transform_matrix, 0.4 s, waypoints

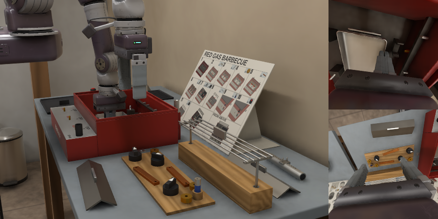R 239 -500 255, 0 0 -100, 0 100 0, 94. L 272 -146 42, -2 0 -100, -100 0 2, 2. Base. Camera -18 -1304 439, 37 89 -27, 92 -39 -2
right matrix: -1.000 0.000 -0.002 0.239 0.000 1.000 0.002 -0.500 0.002 0.002 -1.000 0.255; gripper: 0.094
left matrix: 0.003 -1.000 -0.017 0.272 -1.000 -0.003 0.001 -0.146 -0.001 0.017 -1.000 0.042; gripper: 0.002
base: 0.000 0.000 0.000

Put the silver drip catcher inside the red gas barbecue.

right matrix: -1.000 0.000 -0.001 0.238 0.000 1.000 0.001 -0.500 0.001 0.001 -1.000 0.255
left matrix: 0.003 -1.000 -0.017 0.272 -1.000 -0.003 0.004 -0.146 -0.004 0.017 -1.000 0.035; gripper: 0.000
